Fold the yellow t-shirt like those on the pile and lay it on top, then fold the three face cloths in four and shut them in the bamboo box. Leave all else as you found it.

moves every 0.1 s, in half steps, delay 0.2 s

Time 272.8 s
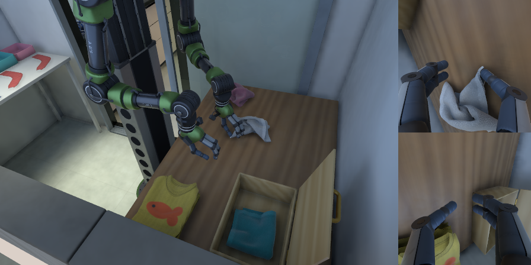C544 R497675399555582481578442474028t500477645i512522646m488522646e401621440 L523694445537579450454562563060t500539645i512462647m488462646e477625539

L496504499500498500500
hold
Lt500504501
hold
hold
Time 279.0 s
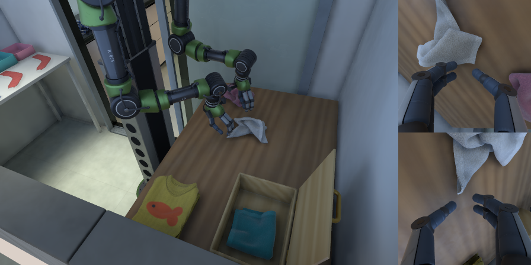C544 R514691447536590476575457450029t500476645i512523646m488523646e427627425 L541687481515594470470534589027t500523646i512478647m488478647e470625534

R521516507511510518500 L492526493513506511500
R520516505511510516500 L494524494514506509500
R516516503 L496526494510504508500
R515514501 L497526497
R513514500 L499526497
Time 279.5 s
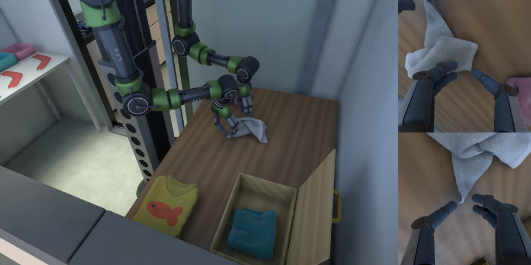C544 R518694449524595481575470442028t500477645i512522646m488522646e436626428 L539691480508597478471523593027t500523646i512479647m488479647e475626531

R511514499 L499526497
R511516499 L499526497
R511514499 L499526497
R511514498 L501526498
R509512497 L501526498
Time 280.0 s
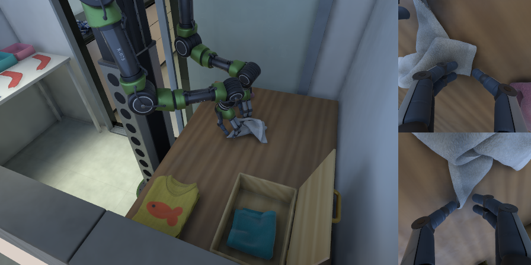C544 R521697449522596482575472440028t500477645i512522646m488522646e439626428 L539696479506598480471521593027t500523646i512479647m488479647e476626530

R505510497
hold
hold
hold
R499504502 L501506498498500499500
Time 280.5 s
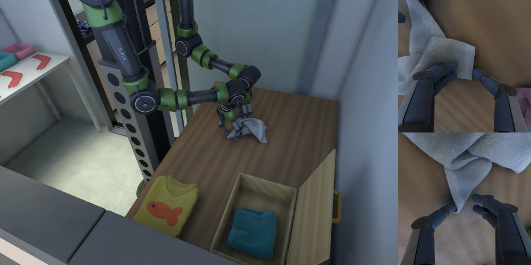C544 R522699449522596482575472440028t500477645i512522646m488522646e441626429 L539699479506598480471521593026t500522645i512479647m488479647e477626530

R497504503t500504499i500497500m500497500 L501504496496500499500t500495499i500504499m500504499
Rt500512496i500492498m500492498 L502504494492500497500t500488496i500509497m500509497
R495504503t500515495i500489497m500489497 L502504494492500497500t500481493i500515495m500515495
R495502503t500519492i500485494m500485494 L500502494492500497500t500479491i500517494m500517494
R494502504t500498503i500499502m500499502 L499502496492500497500i500514495m500514495
R494504504t500496503i500502502m500502502 L499502496492500497500i500510497m500509497
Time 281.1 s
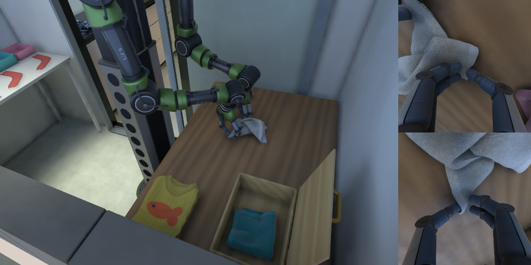C544 R522699449522596482575472440007t500489641i512514644m488514644e440626429 L539699478507597477471524593001t500508641i512489643m488490643e476626530

R494504504t500504499i500495499m500495499 L499502496492500497500t500495499i500507499m500506499
R494504504t500517491i500485494m500485494 L501502496492500497500t500496499m500505499
Rt500517491 L501502498492500497500t500493498i500507498m500506499
R495502503t500514493i500488495m500488495 L501502498492500497500i500508497m500507498
Ri500488495m500488495 L498502499492500497500t500490496i500509496m500509497
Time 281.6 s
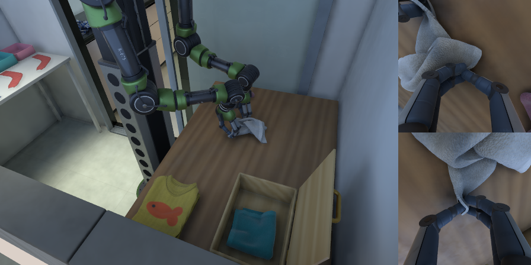C544 R521699450522596482575472440000t500494641i512508644m488508644e440626429 L539699477509596472471530591000t500503640i512495643m488496643e474626531

R497502501t500514493 L498502499492500497500t500488494i500512495m500511495
Rm500487495 Lt500487493
Rt500515492i500487494 L499504502496500499500i500513494m500512494
Rm500487494 Lt500487493
hold
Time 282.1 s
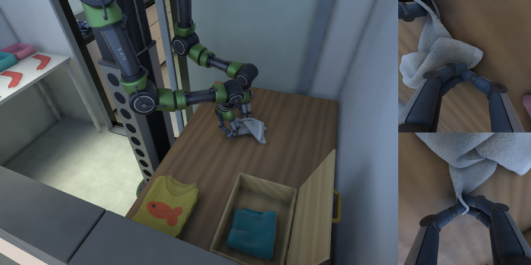C544 R520699450522596482575472440000t500494641i512507644m488508644e439626429 L539699477510594468472534590000t500502640i512496644m488497643e473626532

hold
L498502499
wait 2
L498498499t500489494i500511495m500510495
L500494500t500498499i500503498m500502499
L500490500t500509504i500494502m500493502
L500488500t500513505i500490503m500489503
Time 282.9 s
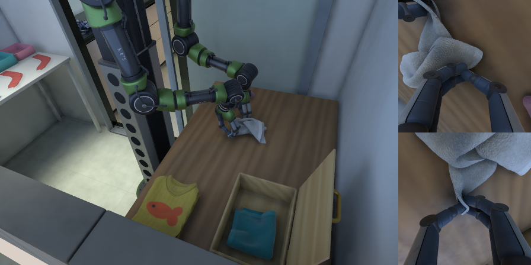C544 R520699450522596482575472440000t500494641i512507644m488507644e439626429 L539699477510594467472534590000t500502640i512496644m488497643e472626532

L500488500502500501500t500515505i500488503m500488503
L498488499506500502500t500509502i500493501m500493501
L499490497508500501500t500507500i500494500m500494500
L501490496508500501500t500503500
L501492496509500503500t500504500i500495500m500495500
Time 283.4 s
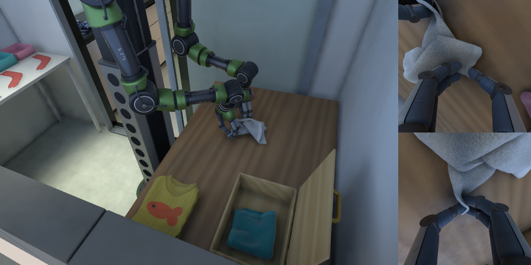C544 R520699450522596482575472440000t500494641i512507644m488507644e439626429 L539697477510594469472533590015t500517646i512485647m488485646e473626532

L501492496509500503500t500504500i500495500m500495500
L501494496509500503500t500505500i500495500m500495500
L501494496509500503500
hold
hold
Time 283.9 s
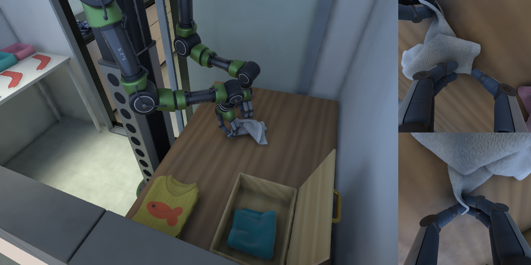C544 R520699450522596482575472440000t500494641i512507644m488507644e439626429 L540695477508596474471527592028t500523645i512479646m488478646e476626530

hold
hold
R500502500502500501500 L501504498502502501500
R498500499503500499500 L499508496504502501500t500499500
R498500499505500497500 L500512494506502502500m500501500
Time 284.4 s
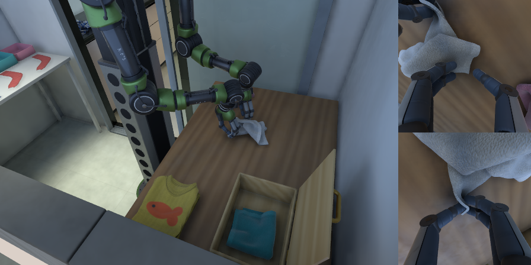C544 R520699450522596483575472440000t500494641i512507644m488507644e439626429 L540695477507597477471524593030t500524645i512477646m488477646e477626530

R498500499508500496500 L500516494506504502500
R498500499508500496500 L500518494508504501500
R498500499508500496500 L500518494508504501500m500499500
R498500499508500496500 L500518494510504501500m500500501
R498500499508500494500 L502518494508504503500i500501500
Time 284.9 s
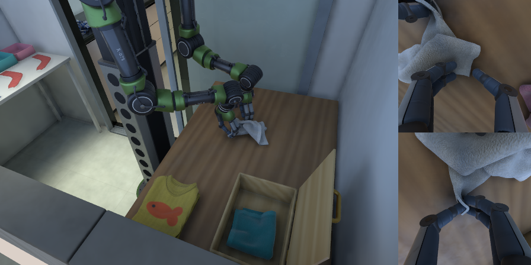C544 R520699450524596487575473439000t500494641i512507644m488507644e438626428 L540697475506598481473520594029t500523645i512478646m488478646e479626528

L500518494508504503500
R498500499506500496500 L499514496508504503500m500501500
R500500500 L499510496
Li500499501
hold
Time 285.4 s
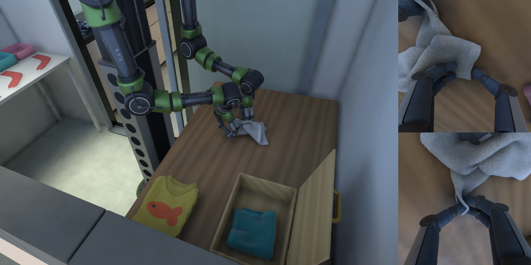C544 R520699450526596491574474438000t500494641i512507644m488507644e436626427 L540699474504599486475515596028t500523645i512479646m488478647e482627525

hold
Li500498501
L497508501t500499500i500500501m500502500
L497508503t500495499i500503500m500504499
L496508505t500490497i500507499m500508498
Lt500484494i500511496m500512496
L496506507t500483493i500514495m500514495
L497506508t500489496i500510497m500510497
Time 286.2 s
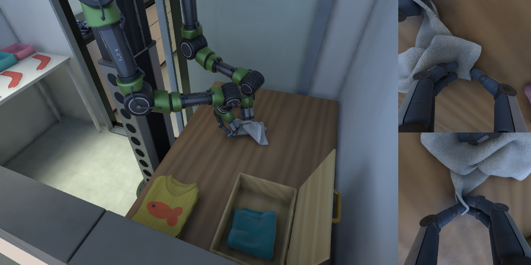C544 R520699450526596491574474438000t500494641i512507644m488507644e436627427 L540700474504599486475515596017t500517644i512483646m488483646e482627525

L497504508i500507499m500506499
L497502508t500498501i500504500
Lt500497500i500505499m500504499
L498502506i500504499m500504499
L498504506t500495498i500506498m500506498
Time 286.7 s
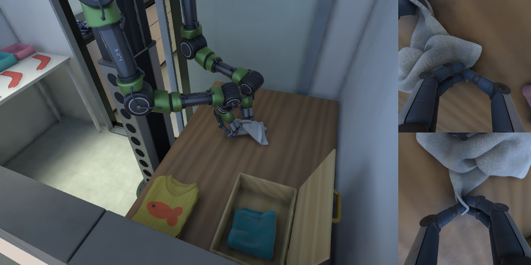C544 R520699450526596491574474438000t500494641i512507644m488507644e436627427 L540700476504599486475514596000t500506641i512492644m488492643e482627526

L498504506
L498504506t500495499m500505499
Lt500496499i500505499
Lm500504499
Lt500497499i500504499
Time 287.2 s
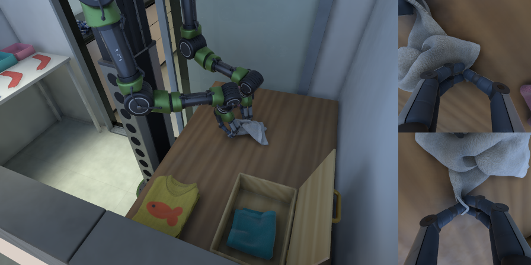C544 R520699450526596491574474438000t500494641i512507644m488507644e436626427 L540700477504599486475514596000t500506641i512492644m488493644e481627526

Lt500495498i500506498m500506498
hold
Lt500490495i500510496m500510496
Lt500484492i500514494m500514494
Lt500484491i500515493m500514493
Lm500514493
Lt500485492
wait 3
L502504511500498500500
L508504522500494500500
L511504529498492499500m500514493
L513504532498490499500
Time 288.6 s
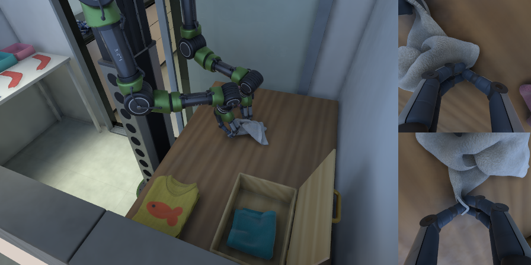C544 R520699450526596491574474438000t500494641i512507644m488507644e436627427 L540700477504599486475514596000t500504641i512493644m488494645e481627526

L513504532498490499500
L513504532500490500500
L513504530500490500500
L512504527501490498500
L513504525501488498500
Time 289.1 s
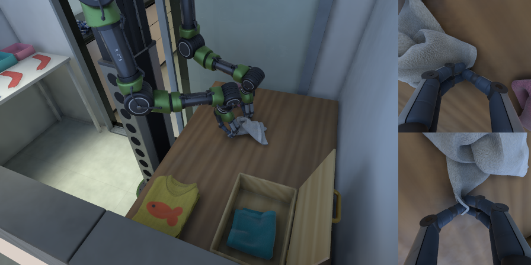C544 R520699450526596491574474438000t500494641i512507644m488507644e436627427 L542700483504599486469515594000t500504641i512493644m488494645e479626527

L511504525499488497500
L509504522498488499500
L508504520498490499500
L509502518500490500500
L508502515500490500500
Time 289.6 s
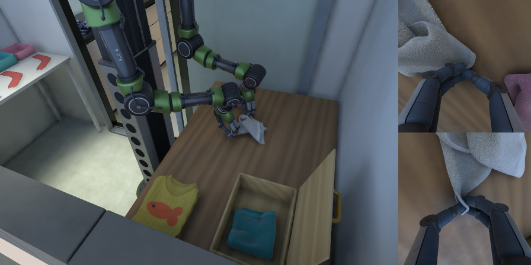C544 R520699450526596491574474438000t500494641i512507644m488507644e436627427 L545700488506599485462516591000t500504641i512493644m488494645e478626527

L506500515499490497500
L506498513495492496500
L504494512493492496500
L504490512491494495500
L503484509491494495500
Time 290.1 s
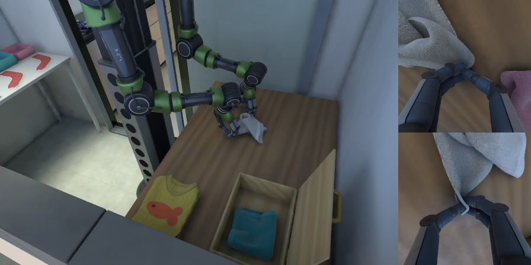C544 R520699450526596491574474438000t500494641i512507644m488507644e436627427 L546700490508598484457518589000t500504641i512494644m488494645e477626528

L503480509491494495500
L503478505491494495500
L501478504491494495500
L499484504
L499490502496496499500
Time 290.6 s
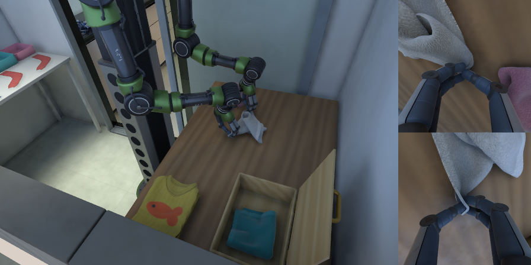C544 R520699450526596491574474438000t500494641i512507644m488507644e436627427 L547696492511597479454524585000t500503641i512494644m488494645e473626529

hold
hold
hold
R499492497496500499500 L501496498497498497500
R500480494493498496500 L499492496495496496500
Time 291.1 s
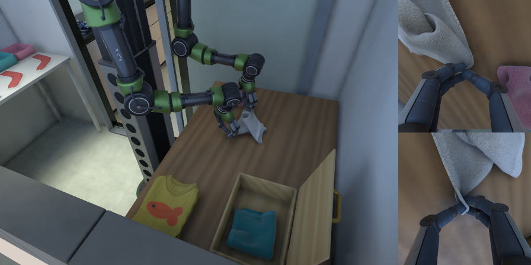C544 R521699450526596491574474438000t500494641i512507644m488507644e436627427 L547694492513597477452526584000t500503641i512494644m488494645e472626529

R499470491489498494500 L500486494492494493500
R499466489487498494500 L499484491492492493500
R500466487487498496500 L499480491492492493500
R500466487485498495500 L499478489492492493500
R501466485485496495500 L500474487492492493500
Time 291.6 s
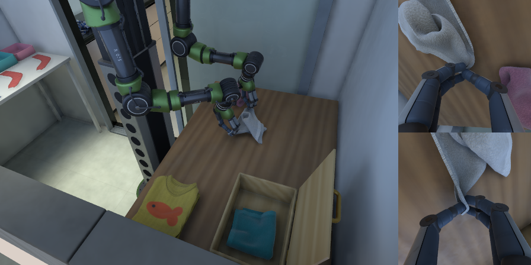C544 R521693448529594485574468441000t500494641i512507644m488507644e434627427 L547692491517595473450532581000t500503641i512494644m488494645e470625530

R501464484485496493500 L500472487490490492500
R502464482488496492500 L501468485488490492500
R503462480489498490500 L499466483489488490500i500514493
R501462477491498489500 L500462481487488489500
R500460475492498487500 L499460478487488487500
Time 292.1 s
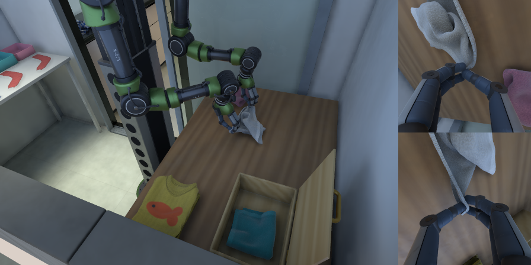C544 R521686445534591478573459445000t500494641i512507644m488507644e432627427 L548686488524592469447539575000t500503641i512494644m488494645e467625532

R501458473492496485500 L499456477487488487500
R501454471491496484500 L498454474487488487500
R500454468491496484500 L499452472487488489500
R500452468490496486500 L499452472487488489500
R501452466492498487500 L499452470487488489500
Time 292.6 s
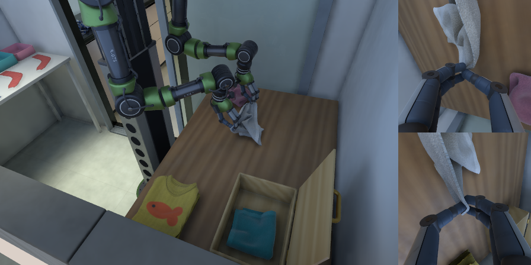C544 R522678440543586474570450450000t500495641i512507644m488508644e427627425 L548677484534587464445549567000t500503641i512494644m488494645e464624535

R501450466492498487500 L499452470487488487500
R501450466492498485500 L499452470487488487500
R501450466491496484500 L499452470487488487500
R501452466491496484500 L499452470487488487500
R503454467490496486500 L499454470487488487500
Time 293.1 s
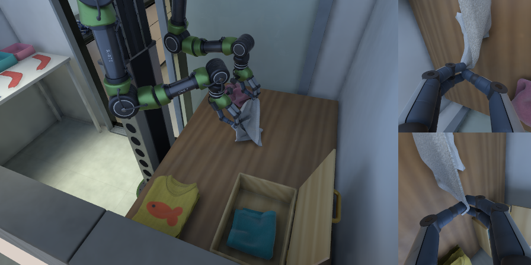C544 R522668433551581470566441454000t500495641i512507644m488508644e422626425 L548667478543581460444559558000t500503641i512494644m488494645e463623537

R502456469492496487500 L499456472487488489500
R501458471492498487500 L501456473487490489500
R501458473492498487500 L501458473487490489500
R501460473491498489500 L500458475489490488500
R501458473491498489500 L500460475491492489500
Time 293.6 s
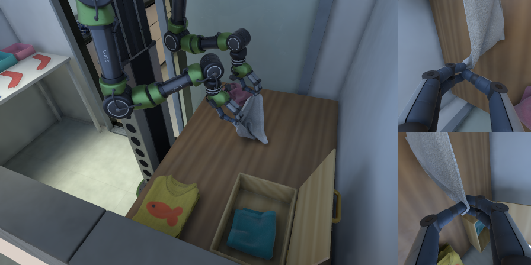C544 R523659427559574467561433459000t500495641i512507644m488508644e418626424 L549658472552574457445568549000t500503641i512494644m488494645e463623540

R501460471491498489500 L500458475493492489500
R501458471491498489500 L501458473492492491500m500515493
R501458471491498490500 L501458473491492490500
R501458471492498491500 L501458473491492490500
R501458471492500491500 L500458475491492490500i500514494
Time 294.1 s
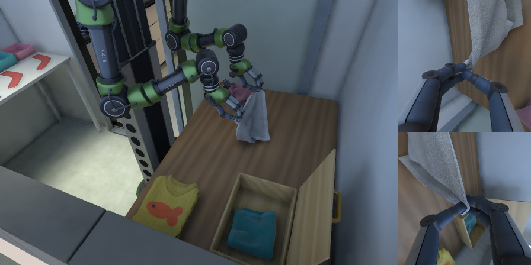C544 R523650422565567464557426464000t500495641i512507644m488508644e416625424 L549650467560568457447574542000t500503641i512494644m488495645e465623541

R501460473493500489500 L500460475492492491500
R501460473491500489500 L500462475492492491500t500485492
R503462473491498489500 L499462477493492489500i500514493
R502464475491498490500 L501464477493492489500
R501468477491498490500 L501466479491492489500m500515492
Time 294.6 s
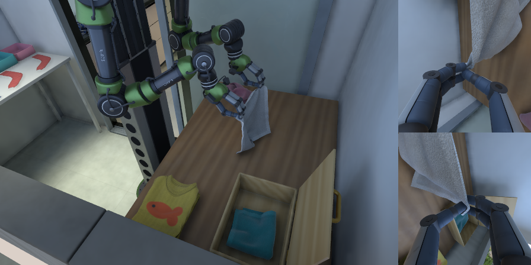C544 R524642416569561462552421468000t500495641i512507644m488508644e414625425 L549642462566561457450579535000t500503641i512495645m488495645e468624541

R501470479491498490500 L501470479491492490500
R500474481492498491500 L499474483491492490500
R500476481492498491500 L501476485492492491500
R499480485493498489500 L500480487492492491500
R500484487493498489500 L501484490492492491500
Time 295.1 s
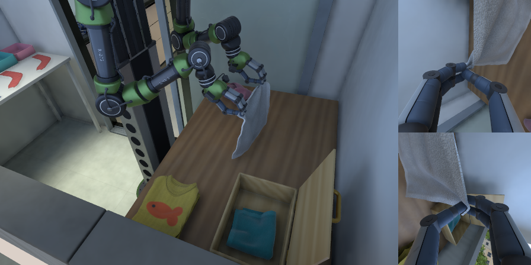C544 R524636412573555460548416473000t500495641i512507644m488508644e413625425 L550635459572554457453584528000t500503641i512495645m488495645e471624541

R501488490494500492500 L501488492
R501490492 L500490494
R500494494 L501494496
R499496496 L501496496
hold
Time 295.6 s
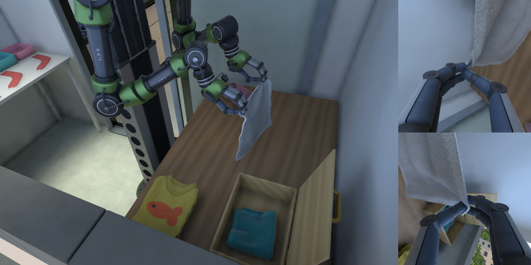C544 R525633410576550458544413476000t500495641i512507644m488508644e411624426 L550632457576550458456587524000t500503641i512495645m488495645e472624542

hold
hold
hold
hold
hold
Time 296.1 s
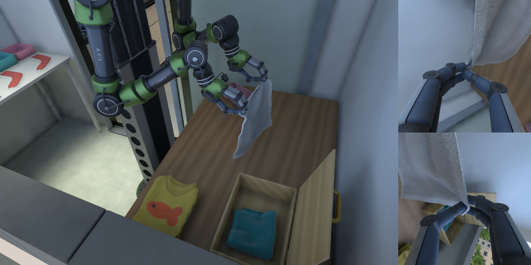C544 R525632409576550458544413476000t500495641i512507644m488508644e411624426 L550632457576550458456587524000t500503641i512495645m488495645e472624541

hold
hold
hold
hold
hold
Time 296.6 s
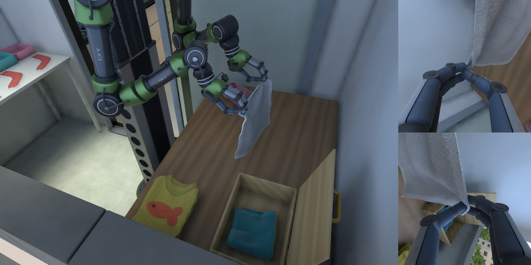C544 R525632410576550458544413476000t500495641i512507644m488508644e411624426 L550632456576550458456587524000t500503641i512495645m488495645e472624541

hold
hold
hold
hold
hold
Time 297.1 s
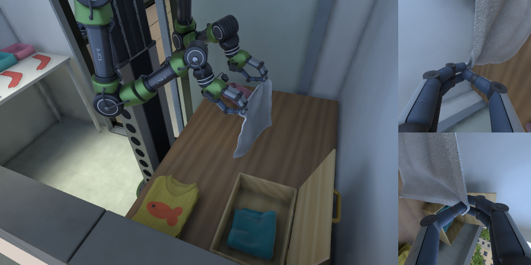C544 R525632410576550458544413476000t500495641i512507644m488508644e411624426 L550632457576550458456587524000t500503641i512495645m488495645e472624541

hold
hold
hold
hold
hold
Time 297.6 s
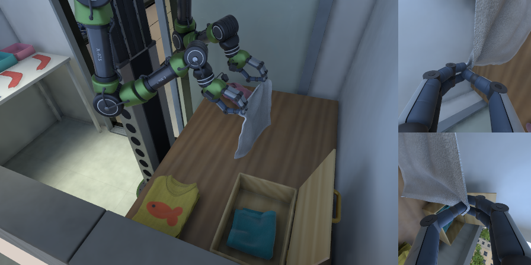C544 R525632410576550458544413476000t500495641i512507644m488508644e411624426 L550632457576550458456587524000t500503641i512495645m488495645e472624541

hold
hold
hold
hold
hold
hold
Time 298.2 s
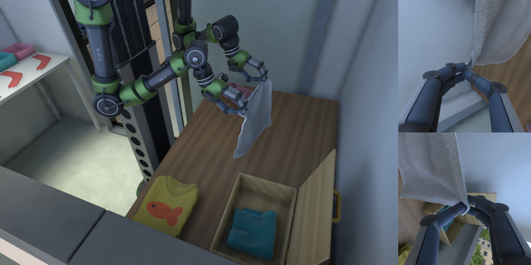C544 R525632410576550458544413476000t500495641i512507644m488508644e411624426 L550632457576550458456587524000t500503641i512495645m488495645e472624541

hold
hold
hold
hold
hold
hold
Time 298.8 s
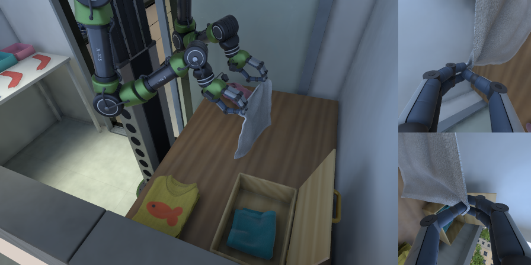C544 R525632410576550458544413476000t500495641i512507644m488508644e411624426 L550632457576550458456587524000t500503641i512495645m488495645e472624541

hold
R484508509 L484508509
R471516518 L469516517
R460522525 L459522522
R459522526 L456524523501500498500
R463522523 L462524519
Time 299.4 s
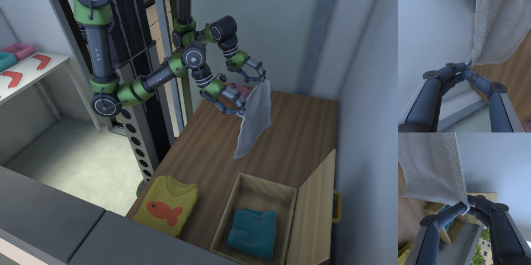C544 R522634411576550458544413476000t500495641i512507644m488508644e407624425 L547634458576550458456586524000t500503641i512495645m488495645e470623545

R470524519 L467524516
R477524513 L475524513
R482524511 L480524510
R487524508 L487522506
R491524508 L492524506
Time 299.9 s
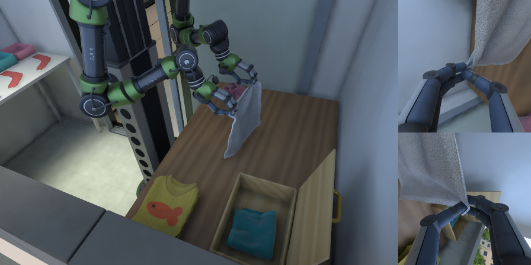C544 R516638415576550458544413476000t500495641i512507644m488508644e400621422 L541638461576550459456587524000t500503641i512495645m488495645e468620553

R499522502 L499522502
R505522497 L505522497
R513522492 L513522492
R518522489 L518522489
R523520487 L523520487
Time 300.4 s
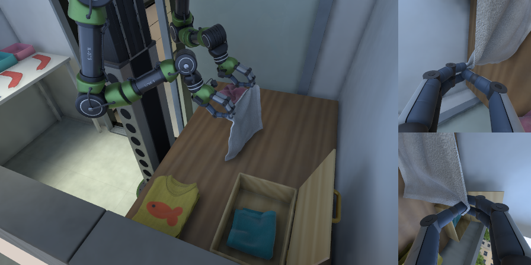C544 R516642415576550458544413476000t500495641i512507644m488508644e399621421 L541642461576550459456587524000t500503641i512495645m488495645e468620555

R526518486 L526518486
R529516484 L529518484
R531516483 L532516481
R536516481 L534516480
R536516481 L536516481
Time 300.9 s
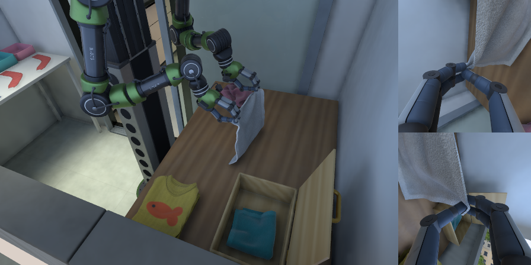C544 R521645413576550458544413476000t500495641i512507644m488508644e403622424 L546645459576550459456587524000t500503641i512495645m488495645e468622550

R539516479 L539516479
R539516479 L539516479
R537518479 L539518479
R536520481 L536518481
R534522482501500503500 L534522482501500503500
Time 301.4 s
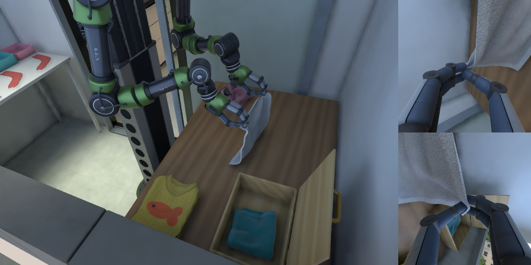C544 R528648409576550458544413476000t500495641i512507644m488508644e409624426 L553648455576550459456587524000t500503641i512495645m488495645e470624543

R534524482 L534524482501500504500
R534528482503500505500 L534528482503500505500
R534532482504500506500 L534532482504500506500
R534536482504500508500 L534536482504500506500
R534538482504500508500 L534540482504500508500
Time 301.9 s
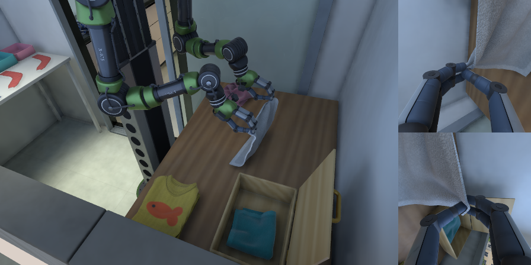C544 R535653405575552459546415475000t500495641i512507644m488508644e417625427 L560652451575552459454585525000t500503641i512495645m488495645e474625536

R532540481504500508500 L534542482502500507500
R531542483 L531542483502500507500
R531542483504500506500 L530542485504500508500
R529542484504500508500 L529540484
R526540486 L526540486504500508500
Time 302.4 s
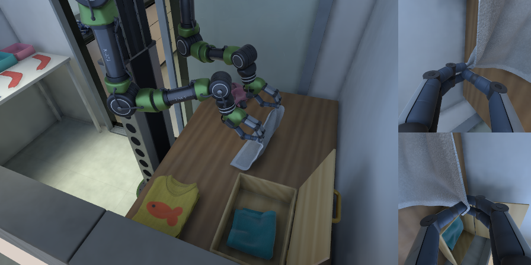C544 R541660401573556460549417473000t500495641i512507644m488508644e424626427 L566660447573556460451583527000t500503641i512495645m488495645e479626530

R523538487504500508500 L523538487504500506500
R521534488 L521534488504500508500
R518530489504500506500 L518530489504500506500
R515526492 L515526492
R513522494 L513522494501500503500
